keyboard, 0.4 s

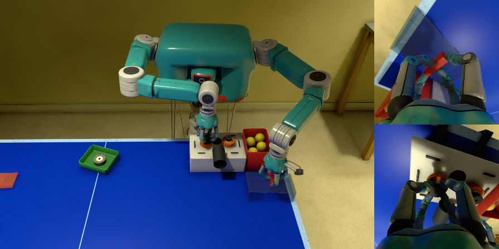R 77 888 949, 0 100 0, 88 0 -48, 23, tips 0 -17 123, 18 0 123, 0 19 123, -18 0 123. L 309 933 777, -1 100 -1, -1 -1 -100, 49, tips 0 29 122, 14 0 117, 0 -33 122, -9 0 114. Base. Camera 1773, 0 65 76, 100 0 0

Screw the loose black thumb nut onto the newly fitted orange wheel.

R> x17 thumb 0 16 -12 index -21 0 -20 middle 0 -21 -21 ring 21 0 -21 L> x15 index 0 0 -1
